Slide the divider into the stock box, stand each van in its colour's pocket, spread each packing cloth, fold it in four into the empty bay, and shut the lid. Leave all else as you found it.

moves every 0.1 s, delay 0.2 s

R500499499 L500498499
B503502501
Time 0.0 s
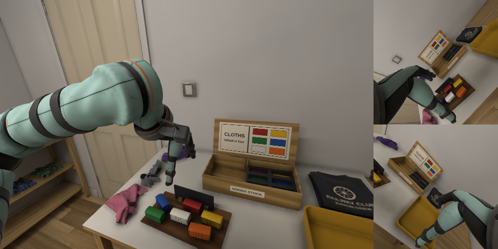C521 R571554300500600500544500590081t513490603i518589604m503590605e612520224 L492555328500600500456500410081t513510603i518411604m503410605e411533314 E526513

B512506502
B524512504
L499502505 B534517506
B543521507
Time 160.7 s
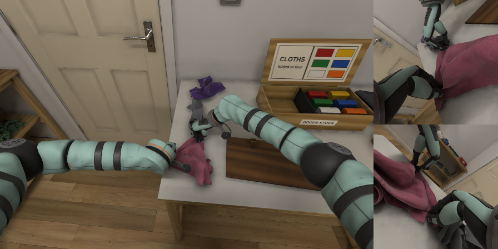C547 R509639358500600500403500524000t513533605i519542605m503541605e568580294 L483639334500600500494500400000t512466606i518454606m504461606e410580297 E505538

hold
hold
Rt504529485 Lm500506496
R501502499
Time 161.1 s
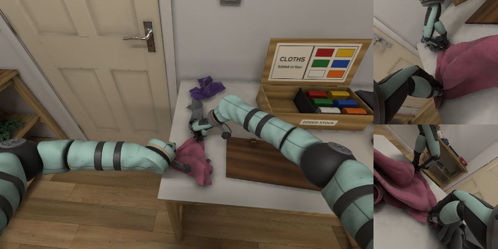C547 R509639358500600500403500524000t512534605i518542605m502540605e568580294 L483639334500600500494500400000t512464605i518455606m504465604e409580297 E505538

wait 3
L500502499
R500501499
L500501499
R501502499
hold
hold
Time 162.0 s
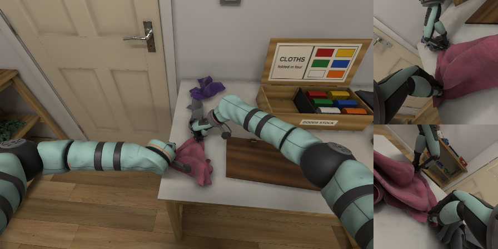C547 R509639358500600500403500524000t512534605i518542605m502540605e568580294 L483639334500600500494500400000t513463605i519455606m504465604e409580297 E505538

R500498499 L500498499
R501494499 L500494499
R501487499 L500487500
R501481497 L500482499
R502479495 L500480498500502500500
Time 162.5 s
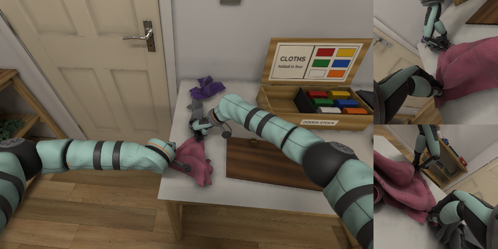C547 R509638358500600500403500524000t512534605i518542605m502540605e569579293 L483637333500600500494500400000t513463605i519455606m504465604e409579296 E505538

R503479494 L500479499500504500500
R504479494500501501500 L500479499500506500500
R504480494 L501480499500508500500
R505480493500501500500 L501480500500508500500
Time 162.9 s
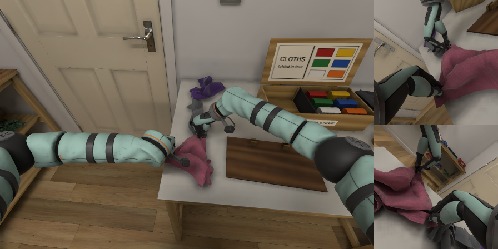C547 R510629356500600500403500524000t512534605i518542605m502540605e574576294 L483629333500600500490500401000t513463605i519455606m504465604e408575298 E505538

R505480493500502500500 L500479499500508500500
R505480493 L500479499500508500500
R505480492499501500500 L500481499499508500500
R504484493499501500500 L500484499500507500500e496487500
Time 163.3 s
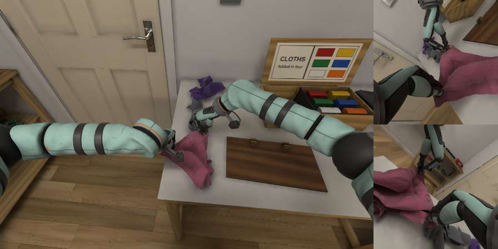C547 R512621354500600501404500527000t512534605i518542605m502540605e580572293 L483620333500600500477500403000t513463605i519455606m504465604e404569298 E505538

R502489495 L500488499500505500500
R501494497 L500493499
hold
hold
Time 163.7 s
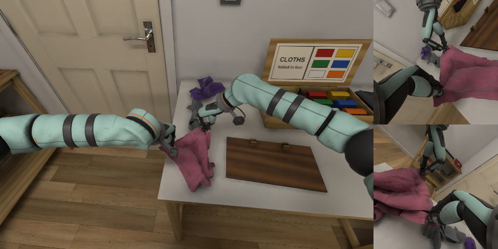C547 R513615352500600500404500528000t512534605i518542605m502540605e584568293 L483615333500600500468500405000t513463605i519455606m504465604e402564298 E505538

hold
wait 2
R504489493500501500500 L502490497500506500500
R508479488 L504480496500512500500
R510474484e518484495 L504475495501515500500
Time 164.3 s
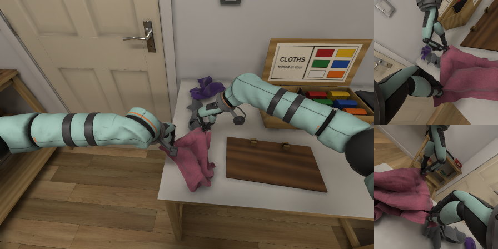C547 R514615352500600500404500528000t512534605i518542605m502540605e586567292 L483614333500600499467499406000t512463605i519455606m504465604e402562297 E505538

R511473483e519483494 L504473495501516500500
R511473483500500500500e517484494 L504472495500517500500
R511472483 L504472495500517500500
R511472483 L504472495500517500500
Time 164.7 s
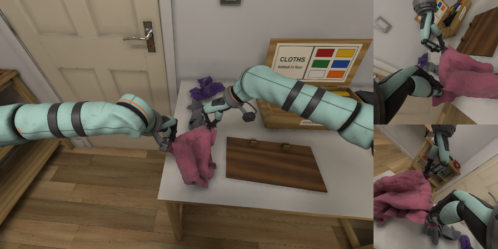C547 R518604345500600500404500529000t512534605i518542605m502540605e595560290 L485603332500600500446500416000t512463605i519455606m504464604e399556297 E505538

R510472483 L504472496500516500500
R510472483500501500500 L504473496500516500500
R511472484 L503472495500517500500
R511471484 L503472496499517500500
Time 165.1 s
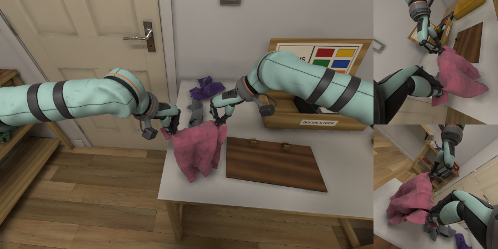C547 R523591338500600501404500529000t512534605i518542605m502540605e602552285 L487591330500600501426500432000t512463605i519455606m504464604e397549296 E505538

R511471484499501500500 L504472496499517500500
R511471485 L504471497500517500500
R510471486 L503472497500516500500
R509474487500501500500 L502473497500515500500
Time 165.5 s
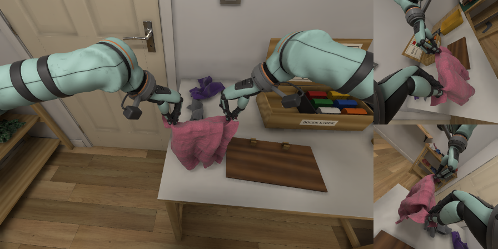C547 R528579331500600501405499531000t512534605i518542605m502540605e608545281 L488579329500600500411500454000t512463605i519456606m504464604e398545296 E505538

R509475488 L502476497500514500500
R508479490499501500500 L502480497500512500500
R505484492 L501484498500509500500
R503489494 L500489499500506500500
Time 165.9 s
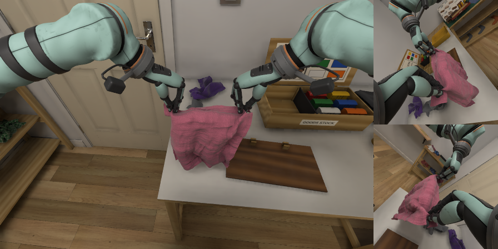C547 R531569327500600501405499532000t512534605i518542605m502540605e611540277 L489569328500600500404500473000t512463605i519456606m504464604e400542297 E505538

R502493496 L500493499500504500500
R501496498
hold
hold
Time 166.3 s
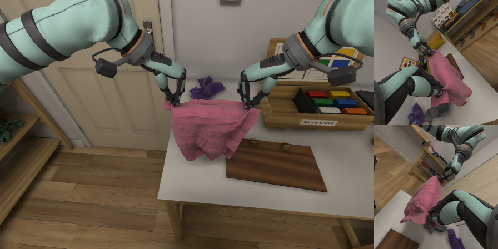C547 R533564324499600500405499532000t512534605i518542606m502540605e612537275 L490564328500600500401500484000t512463605i519455606m504464604e402541298 E505538

hold
hold
hold
hold
